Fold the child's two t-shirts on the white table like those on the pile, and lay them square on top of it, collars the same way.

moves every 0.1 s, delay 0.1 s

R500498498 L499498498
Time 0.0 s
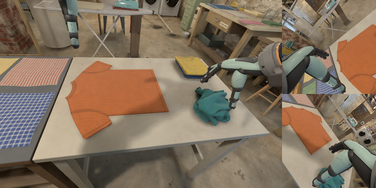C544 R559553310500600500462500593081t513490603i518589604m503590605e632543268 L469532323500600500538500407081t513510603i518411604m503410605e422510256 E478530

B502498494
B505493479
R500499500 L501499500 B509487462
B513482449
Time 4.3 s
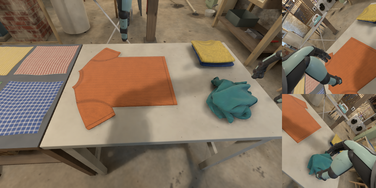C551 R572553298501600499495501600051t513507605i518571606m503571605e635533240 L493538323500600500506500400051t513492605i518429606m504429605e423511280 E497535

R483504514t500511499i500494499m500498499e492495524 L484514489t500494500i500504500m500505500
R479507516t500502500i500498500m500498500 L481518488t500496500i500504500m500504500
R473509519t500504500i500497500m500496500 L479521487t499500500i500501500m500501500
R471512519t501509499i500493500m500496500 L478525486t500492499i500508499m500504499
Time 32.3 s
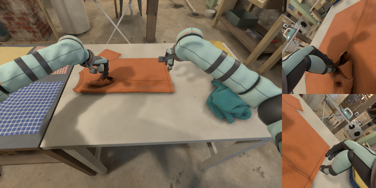C551 R535594363500600509494491599026t513520604i518559605m504559606e593569289 L463604358500600500452500412000t513466605i519457606m503457606e406559279 E497535

L500497501497500502500
L500496504494500503500
L501495506493500504500
L501495507492500505500
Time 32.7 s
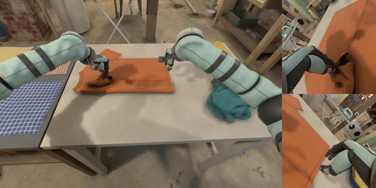C551 R535594363500600509494491599026t513520604i518559605m504559606e593569289 L463603360497600493452492413000t513466605i519457606m503457606e411557282 E497535

L500496507491500505500
L500497508491500506500
L501499508491500506500
L501500507490500506500
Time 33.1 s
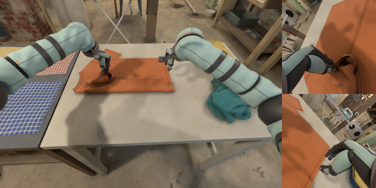C551 R535594363500600509494491599026t513520604i518559605m504559606e593569289 L463603363489597478453475415000t513466605i519457606m503457606e423554288 E497535

L500500506491500506500
L500500505493500505500
L500499501496500503500
L500498498
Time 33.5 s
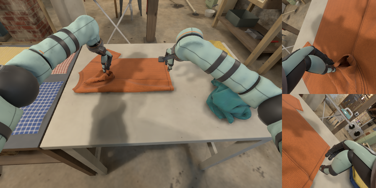C551 R535594363500600509494491599026t513520604i518559605m504559606e593569289 L463603366483593467455463419000t513466605i519457606m503457606e438552291 E497535

hold
hold
hold
hold
L500499496
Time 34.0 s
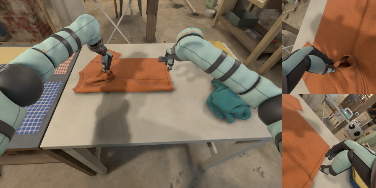C551 R535594363500600509494491599026t513520604i518559605m504559606e593569289 L463603366482593467455463419000t513466605i519457606m503457606e439552291 E497535

L499499495
hold
hold
hold
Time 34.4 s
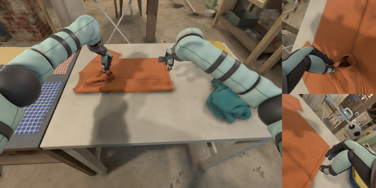C551 R535594363500600509494491599026t513520604i518559605m504559606e593569289 L463604366482593467455463419000t513466605i519457606m503457606e438552291 E497535

hold
L499498500502498499500
L498498502503497498500
L498498502504497498500
L499499502505497498500
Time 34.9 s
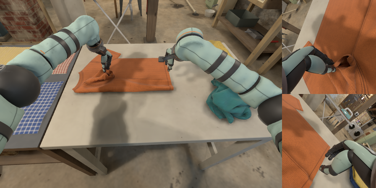C551 R535594363500600509494491599026t513520604i518559605m504559606e593569289 L462604367485594469457466416000t513466605i519457606m503457606e436552291 E497535

L498499503504497498500
L498498503504497498500
hold
hold
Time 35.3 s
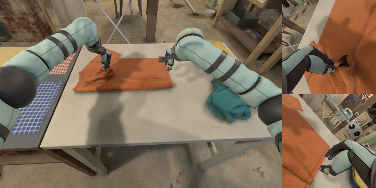C551 R535594363500600509494491599026t513520604i518559605m504559606e593569289 L462604369488596475460472413000t513466605i519457606m503457606e433553291 E497535

hold
hold
L499499496504500498500
L498500494507500497500
L498499493508500496500
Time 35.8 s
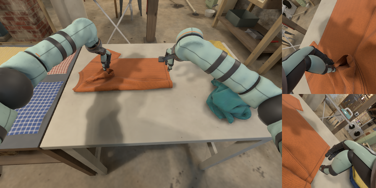C551 R535594363500600509494491599026t513520604i518559605m504559606e593569289 L462604369490597479460476412000t513466605i519457606m503457606e427554289 E497535

L499499493508500496500e478503493
L499499495505500497500
hold
L500498499
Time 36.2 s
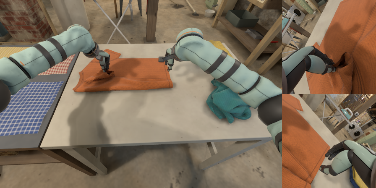C551 R535594363500600509494491599026t513520604i518559605m504559606e593569289 L462605368494599488459486410000t513466605i519457606m503457606e420555287 E497535

hold
hold
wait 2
L500498499
hold
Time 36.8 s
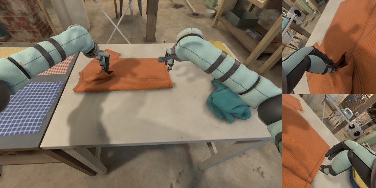C551 R535594363500600509494491599026t513520604i518559605m504559606e593569289 L462605368495599487459486410000t513466605i519457606m503457606e420555287 E497535

L500498499
hold
hold
L500498499502500499500t501488496i498507497m501503498
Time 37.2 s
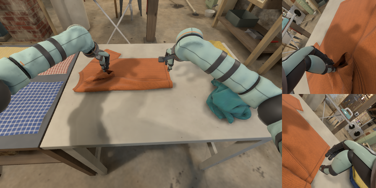C551 R535594363500600509494491599026t513520604i518559605m504559606e593569289 L462604368495599487459486410000t513466605i519457606m503457606e420555287 E497535

L500497499504500499500t500498498i499498499m500495499
L500497500504500498500t500510499i500488500m500487500
L501498500504500498500t500514500i499485500m500487500
L501499500504500498500t500515500i499486500m500489500
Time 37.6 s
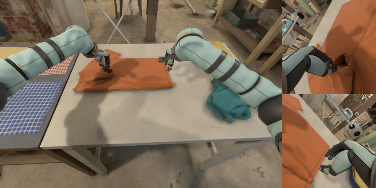C551 R535594363500600509494491599026t513520604i518559605m504559606e593569289 L462604369497600493459492409013t513472605i519448606m503447605e418556286 E497535

L501498499504500498500t500508500i499493500
L500498500504500498500
L501498500504500498500
L500498499503500499500
